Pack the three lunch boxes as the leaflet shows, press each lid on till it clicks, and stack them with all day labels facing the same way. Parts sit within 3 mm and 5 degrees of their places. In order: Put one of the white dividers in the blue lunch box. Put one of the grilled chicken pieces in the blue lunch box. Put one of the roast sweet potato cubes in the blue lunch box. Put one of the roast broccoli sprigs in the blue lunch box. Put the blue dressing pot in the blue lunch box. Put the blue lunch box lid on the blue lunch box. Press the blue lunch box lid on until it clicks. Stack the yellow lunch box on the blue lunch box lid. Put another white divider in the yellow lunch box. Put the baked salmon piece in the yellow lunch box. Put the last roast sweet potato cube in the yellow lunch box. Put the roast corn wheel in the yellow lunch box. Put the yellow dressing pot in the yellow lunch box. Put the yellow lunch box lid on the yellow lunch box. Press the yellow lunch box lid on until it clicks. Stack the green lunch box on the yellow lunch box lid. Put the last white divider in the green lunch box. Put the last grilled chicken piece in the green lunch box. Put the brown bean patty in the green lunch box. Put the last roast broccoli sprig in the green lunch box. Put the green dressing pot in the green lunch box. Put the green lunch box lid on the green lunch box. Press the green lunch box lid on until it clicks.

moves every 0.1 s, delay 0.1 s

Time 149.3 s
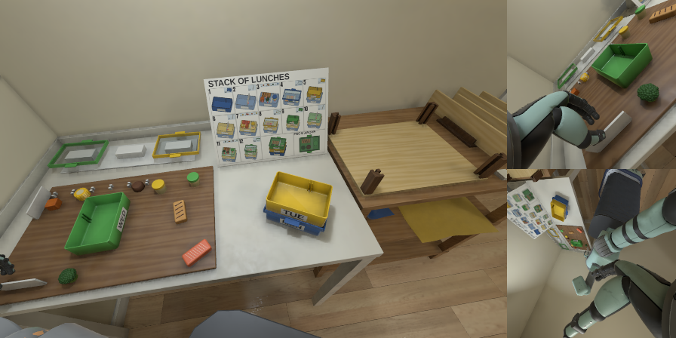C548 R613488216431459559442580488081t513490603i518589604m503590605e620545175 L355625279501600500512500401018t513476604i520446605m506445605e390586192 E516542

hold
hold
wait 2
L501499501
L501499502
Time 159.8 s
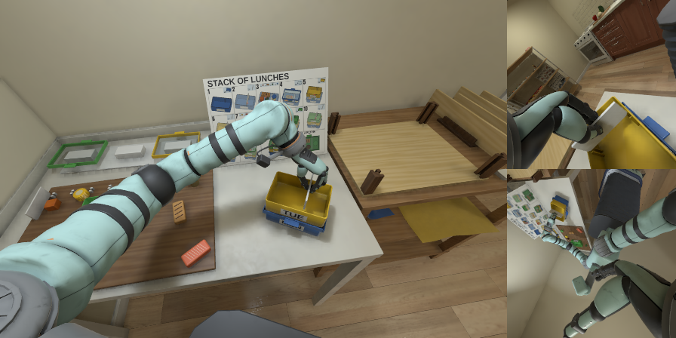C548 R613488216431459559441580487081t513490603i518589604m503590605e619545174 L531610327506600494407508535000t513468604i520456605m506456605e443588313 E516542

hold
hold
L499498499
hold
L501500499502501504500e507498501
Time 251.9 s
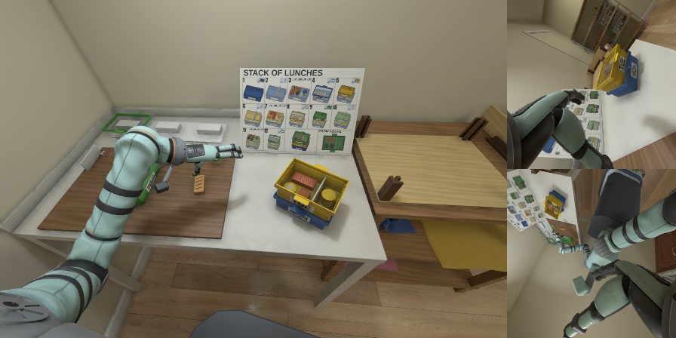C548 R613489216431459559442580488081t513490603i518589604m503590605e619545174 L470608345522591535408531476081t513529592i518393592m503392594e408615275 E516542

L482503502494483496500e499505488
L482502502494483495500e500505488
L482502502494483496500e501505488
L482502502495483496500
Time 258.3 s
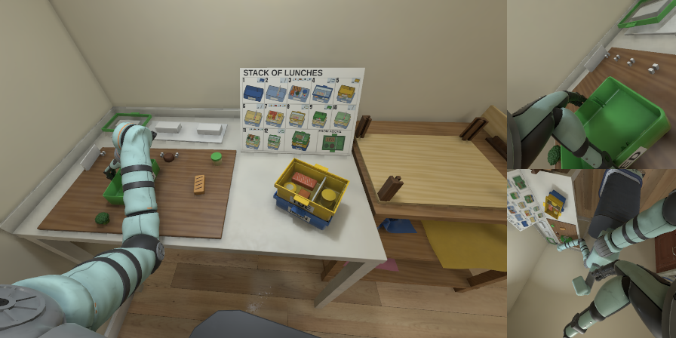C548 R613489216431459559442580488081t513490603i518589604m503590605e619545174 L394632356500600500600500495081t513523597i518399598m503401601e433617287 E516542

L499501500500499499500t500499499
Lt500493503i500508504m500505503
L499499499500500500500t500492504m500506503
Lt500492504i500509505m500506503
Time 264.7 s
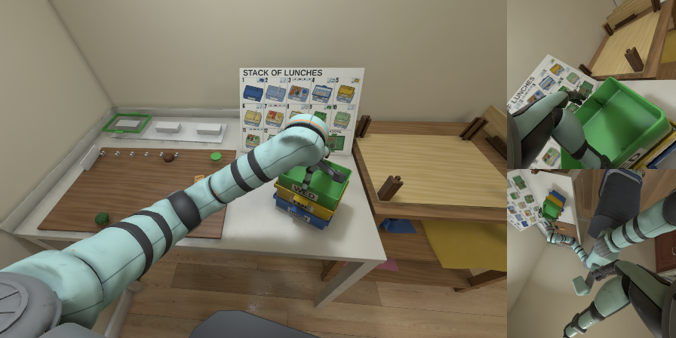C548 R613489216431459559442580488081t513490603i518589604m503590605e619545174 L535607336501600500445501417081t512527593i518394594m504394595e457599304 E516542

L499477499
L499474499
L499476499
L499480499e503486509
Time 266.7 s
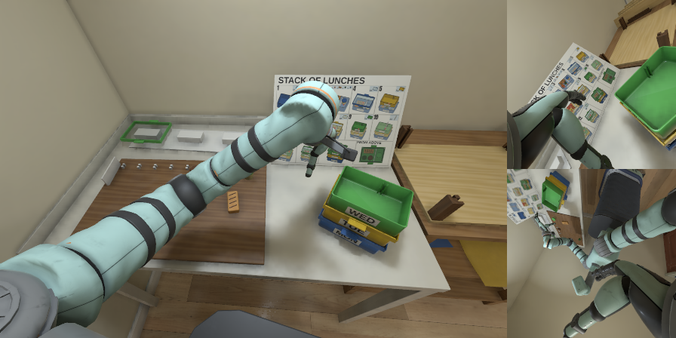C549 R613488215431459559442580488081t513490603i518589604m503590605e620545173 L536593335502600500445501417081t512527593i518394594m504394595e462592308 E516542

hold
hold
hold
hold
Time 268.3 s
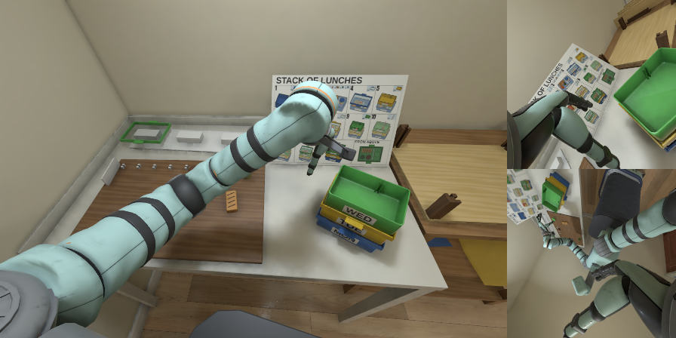C548 R613488216431459559442580488081t513490603i518589604m503590605e619545174 L535593336501600500445501417081t513510603i520414605m505410605e460592308 E516542

hold
L497498499t500499501i500499500m500502501
L491494501500496500500t500490501i500504500m500507500
L481492503500492500500t500484501i500510500m500513500
L468497505500488500500m500512500
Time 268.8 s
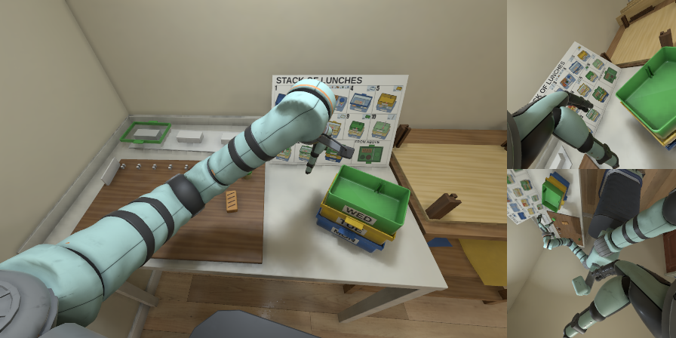C548 R613488216431459559441580488081t513490603i518589604m503590605e619545174 L532592336502600500448501414077t513505605i520417606m505415605e459592309 E516542

L458505507500485500500t500489499i500509499m500512500
L452508509500483500500t500489500i500510500m500512501
L449509509500482501500t500487500i500511500m500512500e459500504
L449510509500481501500t500487500i500512500m500512500e448485510
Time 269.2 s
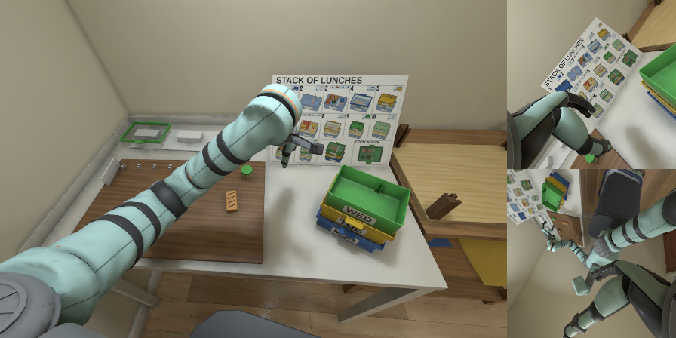C548 R613488216431459559442580488081t513490603i518589604m503590605e619545174 L514594340502600500469501405047t513490604i520430605m505430606e449595308 E516542

L449510509499481501500t500490500i500512500m500513500e445477509
L449509509499482501500t500501500i500501500m500502500e451482502
L449509509499482500500t500495499i500503499m500504499e455485497
L449509509499482500500t500498500i500505500m500504500e457484495
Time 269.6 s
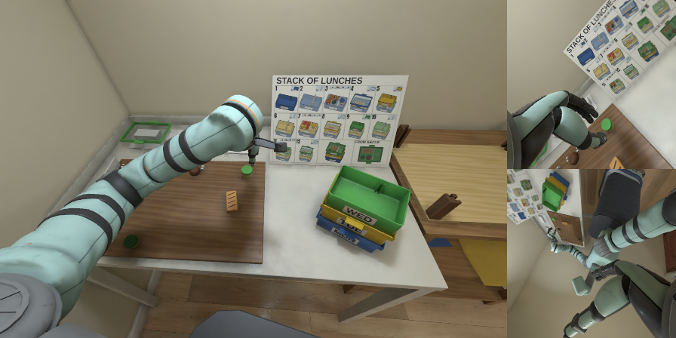C548 R613488216431459559442580488081t513490603i518589604m503590605e619545174 L493599344501600501496501400028t513481605i520440606m505441606e427589311 E516542

L449509509499482501500i500505500m500505500e462488491
L450509509500482501500t500497500i500504500e467493487
L450509509500481501500t500494499i500502499m500503499e469495485
L449509509500481500500t500499500i500501500m500501500e471496484
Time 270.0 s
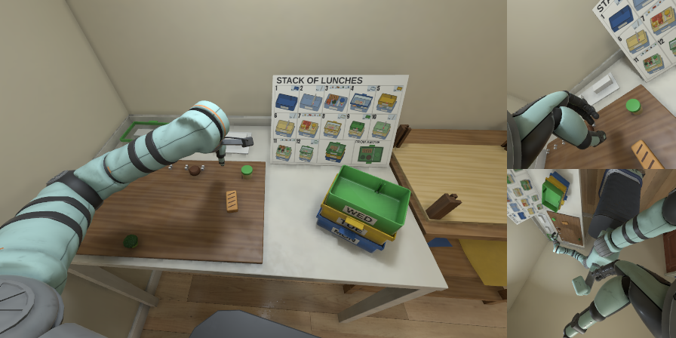C548 R613488216431459559442580488081t513490603i518589604m503590605e619545174 L471604348501600501524500403020t513477604i520445605m505445605e409584306 E516542

L449509509500482500500t500497499i500502499m500502499e473496483
L450509510500482501500t501493498i500505499m500504498e475495484
L450509510500482501500t500501500i501500500m500499500e478495484
L450510509500482501500t500503501i500498501e480495484
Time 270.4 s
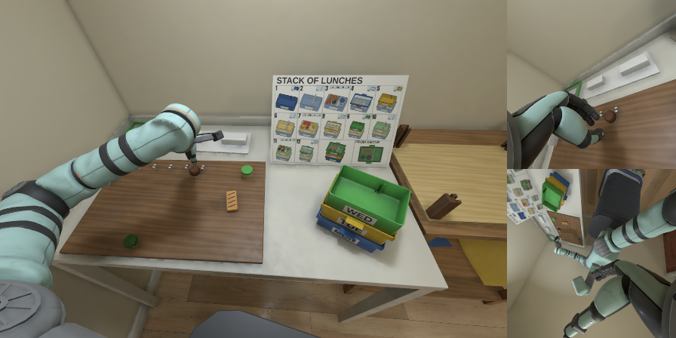C548 R613488216431459559442580488081t513490603i518589604m503590605e619545174 L449608353501600501550500413011t513472603i520448604m505448604e397582299 E516542

L450510508500482501500i500497501e482495485
L450509509500482501500e484496486
L450509509500482500500e487496487
L450509509500482500500e489496489
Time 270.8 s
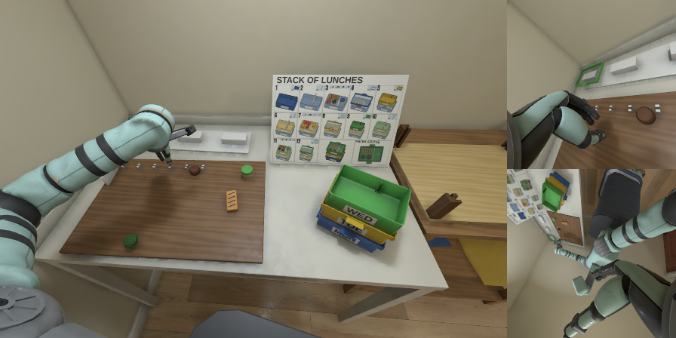C548 R613488216431459559442580488081t513490603i518589604m503590605e619545174 L427613357501600500572500430018t513476604i520445605m505445605e388580292 E516542

L450509509500482501500e492499491
L450509509500482501500e496504493
L450509509500482501500e498503495
L450510509500482501500
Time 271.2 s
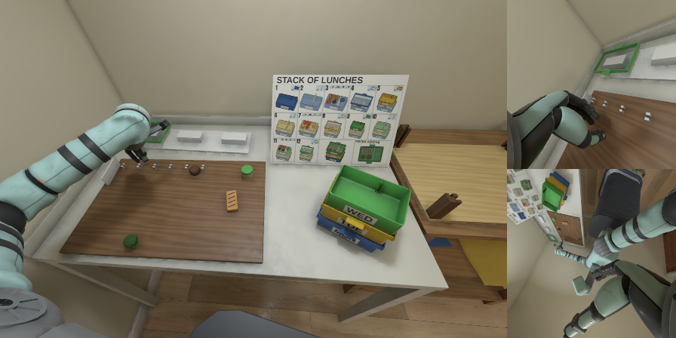C548 R613488216431459559442580488081t513490603i518589604m503590605e619545174 L405617361501600500588499452018t513476604i520445605m505445605e385579288 E516542

L451509509501482500500
L452509509501482500500
L453509508500483501500
L459508507500485501500
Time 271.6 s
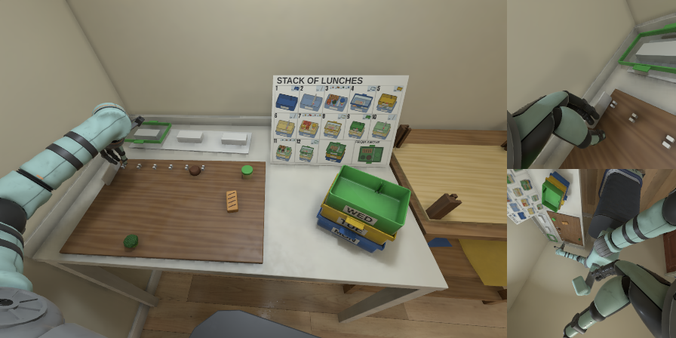C548 R613488216431459559442580488081t513490603i518589604m503590605e619545174 L384622365501600500598499478018t513476604i520445605m505445605e385579288 E516542

L466506506500488501500
L476504505501491501500
L484502503501494501500
L492500501
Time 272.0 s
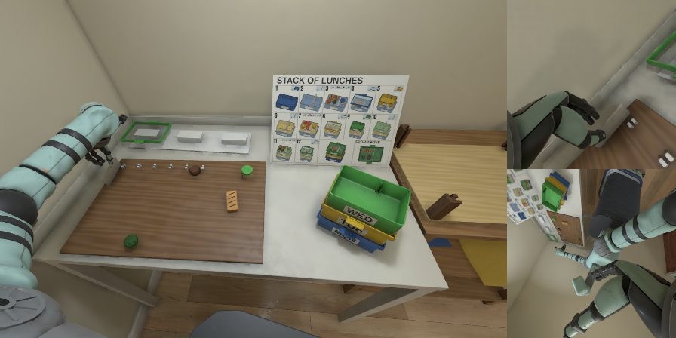C548 R613488216431459559442580488081t513490603i518589604m503590605e620545174 L370625368501600500600499495018t513476604i520445605m505445605e388579291 E516542

hold
hold
hold
hold
L501499500
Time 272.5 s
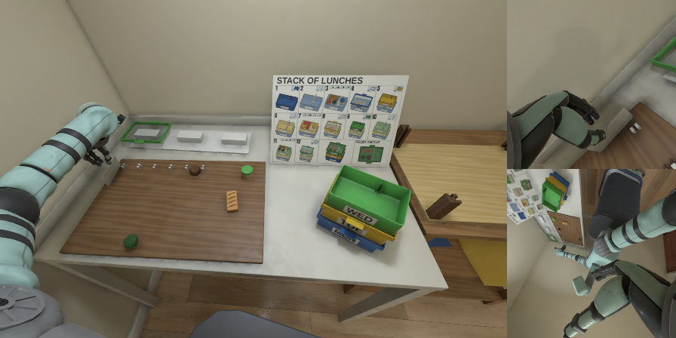C548 R613488216431459559442580488081t513490603i518589604m503590605e619545174 L369625368500600500600500496018t513476604i520445605m505445605e388579292 E516542

hold
hold
hold
L498505499500497500500
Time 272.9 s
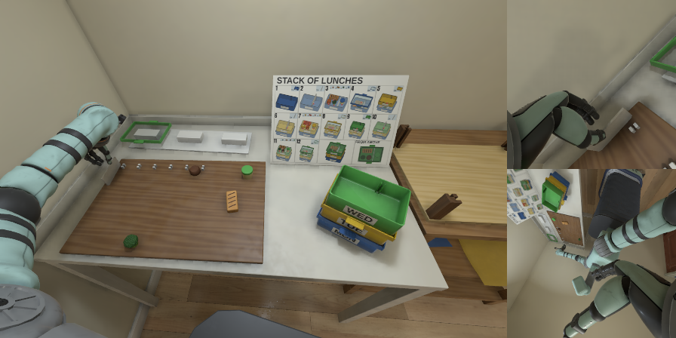C548 R613488216431459559442580488081t513490603i518589604m503590605e619545174 L369625368500600500600500496018t513476604i520445605m505445605e388579292 E516542

L497512499500494500500
L498514499
L500514499
L499511499
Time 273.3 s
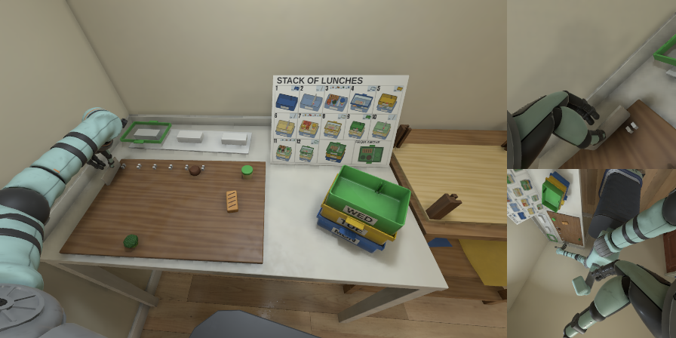C548 R613488216431459559442580488081t513490603i518589604m503590605e619545174 L369630368500600500600500501018t513476604i520445605m505445605e391581293 E516542

L499508499
L500504499
hold
hold
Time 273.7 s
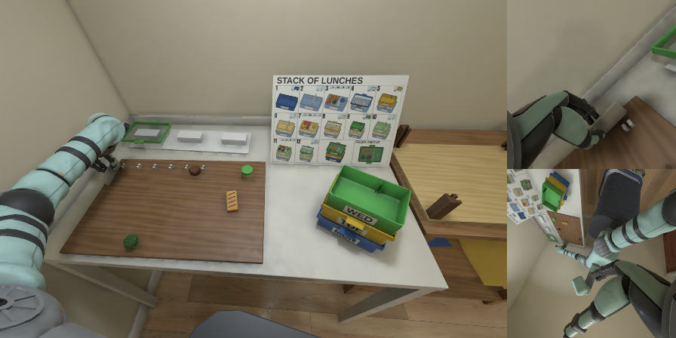C548 R613488216431459559442580488081t513490603i518589604m503590605e619545174 L369634368500600500600500501018t513476604i520445605m505445605e391582294 E516542

Lt500497500i500503500m500502500
Lt500495500i500505500m500504500
Lm500505500
Lt500496500i500505500m500505500
Lt500496500i500505500m500505500
Lt500496500i500505500m500505500
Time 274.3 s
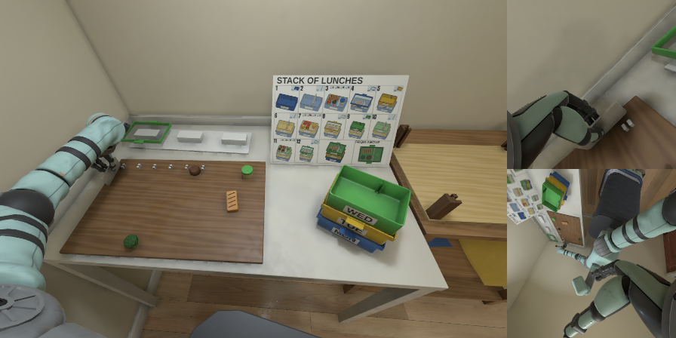C548 R613488216431459559442580488081t513490603i518589604m503590605e619545174 L369634368500600500600500501009t513471604i520450605m505450605e391582294 E516542

Lt500496500i500506500m500505500
Lt500496500i500505500m500505500
Lt500497499i500502499m500501499
Lt501490497i499504498m500503498
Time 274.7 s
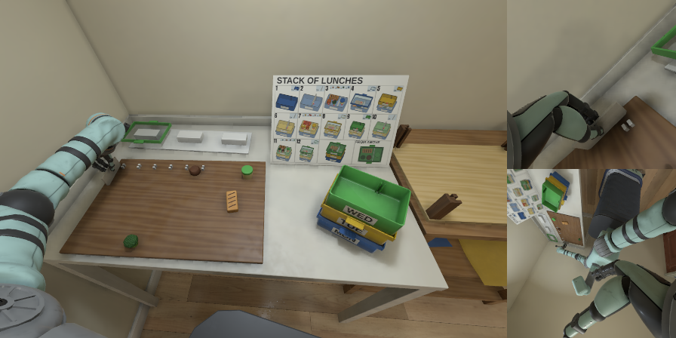C548 R613488216431459559442580488081t513490603i518589604m503590605e619545174 L369634368500600500600500501002t513469605i520455606m505455606e391582294 E516542

Lt501484493i498506496m499505496
Lt502483493m499506496
Lt502481493i498508496m499509496
Lt502484494
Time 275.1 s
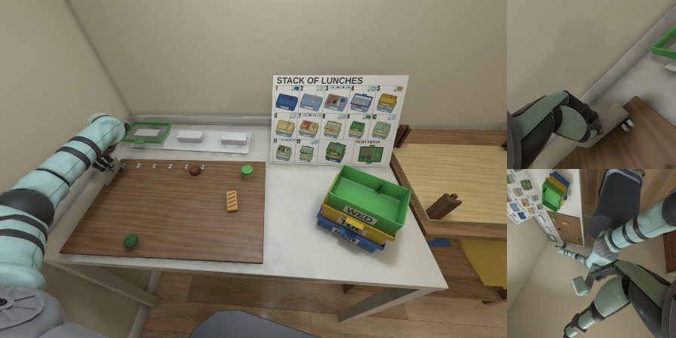C548 R613488216431459559442580488081t513490603i518589604m503590605e619545174 L369634368500600500600500501000t513467604i520456606m505455605e391582294 E516542

hold
hold
L500487499
L500475498
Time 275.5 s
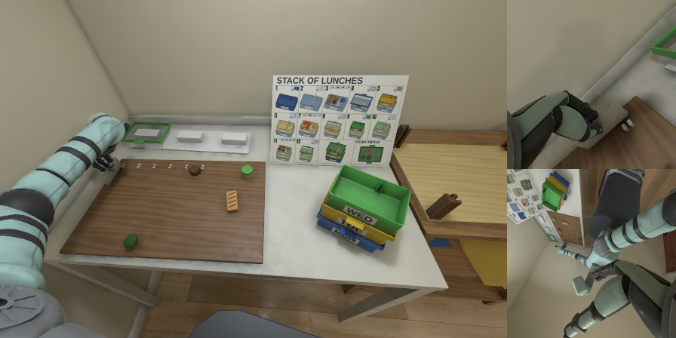C548 R613488216431459559442580488081t513490603i518589604m503590605e619545174 L369634368500600500600500501000t513467604i521456606m506455605e391582294 E516542

L499464494
L499459488
L498470474
L497484463
